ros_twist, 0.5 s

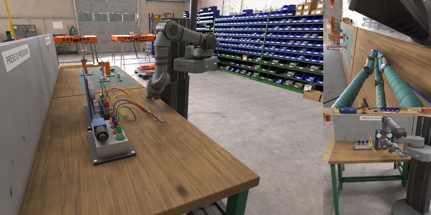R -110 -281 21, -68 45 -58, 72 56 -40, 11. Base. Camera 718 -1232 432, -57 74 -36, 80 61 -1

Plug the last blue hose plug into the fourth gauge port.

twist: {linear: {x: -0.025, y: -0.047, z: 0.103}, angular: {x: -0.29, y: -0.28, z: -0.08}}
gripper: {position: 0.006}
cmd_vel: {linear: {x: 0.000, y: 0.000}, angular: {z: 0.000}}
